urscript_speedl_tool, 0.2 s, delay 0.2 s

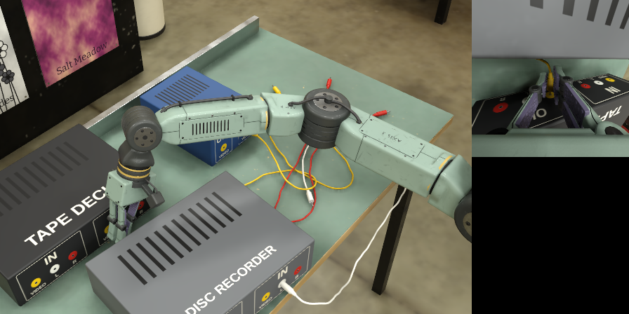R -247 989 790, -25 93 -28, -63 -37 -68, 10. Base. Camera 1038, -1 70 72, 100 1 0

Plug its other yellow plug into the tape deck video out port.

speedl(in_tool([-0.038, -0.004, 0.002, 0.00, 0.00, 0.00]), a=5)
rq_move(255)
set_base([0.000, 0.000, 0.00])
